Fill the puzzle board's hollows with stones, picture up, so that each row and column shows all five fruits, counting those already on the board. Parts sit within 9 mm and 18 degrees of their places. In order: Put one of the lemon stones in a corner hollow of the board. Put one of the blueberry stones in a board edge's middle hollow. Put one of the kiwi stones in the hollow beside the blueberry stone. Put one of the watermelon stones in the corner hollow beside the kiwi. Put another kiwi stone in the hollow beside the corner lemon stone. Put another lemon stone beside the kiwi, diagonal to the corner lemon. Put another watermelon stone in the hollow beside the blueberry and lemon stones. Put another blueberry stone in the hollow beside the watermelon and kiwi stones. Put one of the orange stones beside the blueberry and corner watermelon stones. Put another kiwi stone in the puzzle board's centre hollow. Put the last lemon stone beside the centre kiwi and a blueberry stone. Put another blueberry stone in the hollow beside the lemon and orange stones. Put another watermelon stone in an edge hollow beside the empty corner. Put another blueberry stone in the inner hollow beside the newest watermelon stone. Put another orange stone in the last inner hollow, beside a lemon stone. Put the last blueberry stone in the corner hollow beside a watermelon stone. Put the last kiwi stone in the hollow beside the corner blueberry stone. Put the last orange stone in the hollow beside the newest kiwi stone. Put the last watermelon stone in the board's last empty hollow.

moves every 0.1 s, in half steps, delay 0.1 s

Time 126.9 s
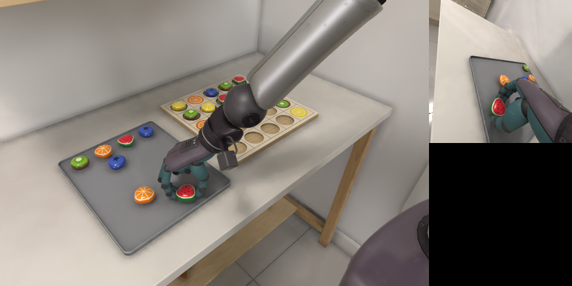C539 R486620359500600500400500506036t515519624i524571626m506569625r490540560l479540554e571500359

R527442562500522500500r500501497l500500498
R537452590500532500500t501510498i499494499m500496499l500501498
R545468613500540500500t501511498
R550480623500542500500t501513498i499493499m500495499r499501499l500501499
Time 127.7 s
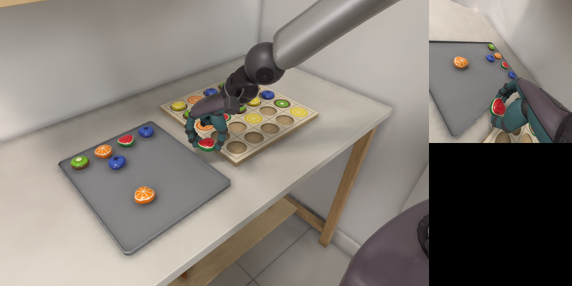C539 R499611392500600499410500544036t515520624i524571626m506569626r490542556l478541551e585498360

R541504602502536501500t500510498m500496498r500501499e494506509
R535508585500530500500t500511498e493508512
R526512558500520500500t500508499i499494499m500497500
R516514536500512500500t501509499
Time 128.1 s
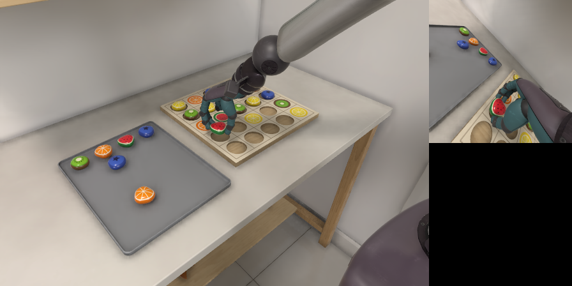C539 R505612407500600499420500560036t514519624i524571626m506570625r490543556l478541551e585500361

R508516518502506501500
R504520506i500495499m500497499r500500501
R502524501
R503524499
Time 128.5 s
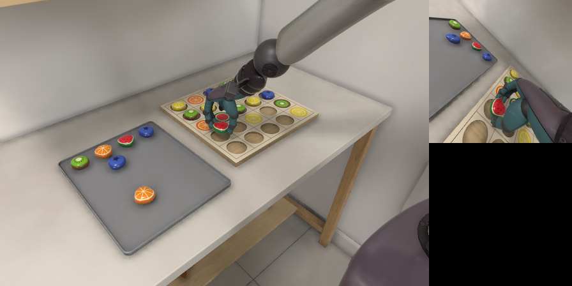C539 R506615410499600500421499562036t514519625i524571626m506570626r490543556l478541551e582500362

R503520499
R501514498
hold
hold
